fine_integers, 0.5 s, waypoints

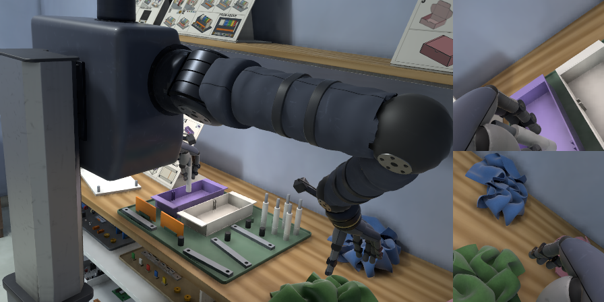R 359 -403 152, 0 0 -100, 98 -19 0, 96, tips 15 -12 123, 21 106 124, 4 106 125, -13 107 122, -28 104 102. L 491 219 126, 4 0 -100, -100 -4 -4, 9, tips 14 -34 124, 24 -58 125, 6 -59 125, -10 -42 56, -22 -42 51. Base. Camera -450 -694 653, 74 60 -31, 65 -76 8
35922,-40299,15181,-24281,-19933,-29,9600,1496,-1197,12309,2110,10565,12424,396,10618,12530,-1254,10668,12163,-2812,10436,10222,49115,21906,12595,-22464,21578,-445,940,1433,-3448,12405,2434,-5839,12507,647,-5937,12498,-1044,-4186,5606,-2206,-4226,5083,0,0,0

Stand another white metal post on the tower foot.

35925,-40309,15176,-24286,-19935,-25,9600,1493,-1193,12310,2112,10562,12425,393,10616,12531,-1256,10666,12164,-2814,10435,10224,43099,33258,12132,-25382,17898,-418,0,1595,-4709,11999,2178,-5024,12206,632,-5342,12232,-1044,-4284,5606,-2165,-4226,5069,2,2,-3
